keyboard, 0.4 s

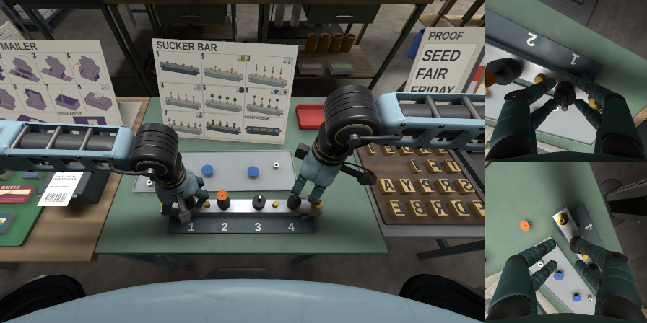R 152 425 204, 1 100 0, -51 1 -86, 28, tips 19 -22 131, 19 22 131, -19 22 131, -19 -22 131. L -140 480 186, -1 100 0, -92 0 -40, 28, tips 19 22 131, 19 -22 131, -19 -22 131, -19 22 131. Base. Head 0 57. Camera 560, 0 84 54, 100 0 0

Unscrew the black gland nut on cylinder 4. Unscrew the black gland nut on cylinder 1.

R> a12 f2 s9 e26 x1
